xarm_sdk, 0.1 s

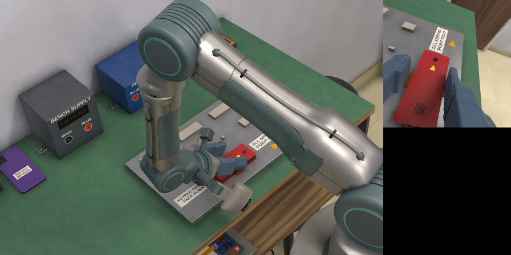R 442 -155 42, -16 -81 -56, -99 16 5, 55. Camera -180 618 1173, 50 -50 -71, -77 -64 -9
arm.set_servo_cartesian([442.2, -154.9, 42.3, 175.3, -55.6, -95.7])
arm.set_gripper_position(521)

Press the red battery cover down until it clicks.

arm.set_servo_cartesian([441.9, -155.2, 47.7, 175.3, -55.5, -95.7])
